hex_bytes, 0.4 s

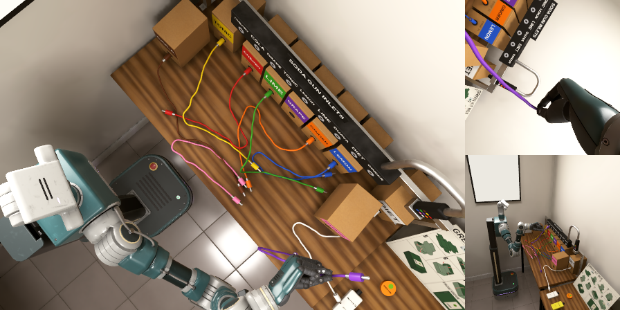R 222 820 -206, 99 13 -11, 11 -1 99, 0, tips 13 42 124, 16 52 126, 6 45 63, -10 43 56, -22 42 51. Base. Camera 1338, 1 100 9, 100 -1 0

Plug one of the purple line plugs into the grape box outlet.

C14A526E268B91B7B7FFF8188767B88257827B8800800800800800800800800800800800800
